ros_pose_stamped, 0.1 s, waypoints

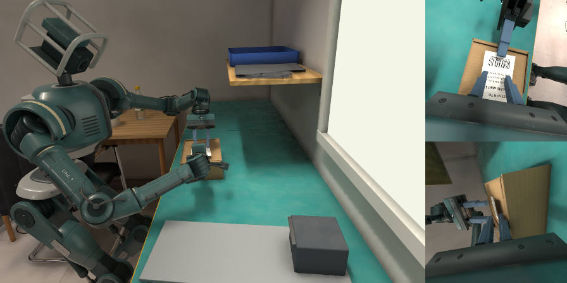R 487 42 92, -16 96 -25, 7 -24 -97, 12. L 476 109 105, 10 -56 -82, -98 -18 0, 37. Base. Camera 707 -949 539, -16 92 -36, 99 16 -4
right_pose: {position: {x: 0.4866, y: 0.0421, z: 0.0918}, orientation: {x: -0.788, y: -0.076, z: 0.041, w: 0.610}}
right_gripper: {position: 0.0120}
left_pose: {position: {x: 0.4761, y: 0.1087, z: 0.1050}, orientation: {x: 0.732, y: -0.611, z: 0.230, w: 0.194}}
left_gripper: {position: 0.0373}
base: {forward: 0.0000, left: 0.0000, turn_left: 0.000}

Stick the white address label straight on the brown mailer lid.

right_pose: {position: {x: 0.4865, y: 0.0416, z: 0.0876}, orientation: {x: -0.792, y: -0.068, z: 0.039, w: 0.605}}
right_gripper: {position: 0.0130}
left_pose: {position: {x: 0.4783, y: 0.0946, z: 0.0939}, orientation: {x: 0.732, y: -0.610, z: 0.234, w: 0.194}}
base: {forward: -0.0004, left: -0.0003, turn_left: 0.000}
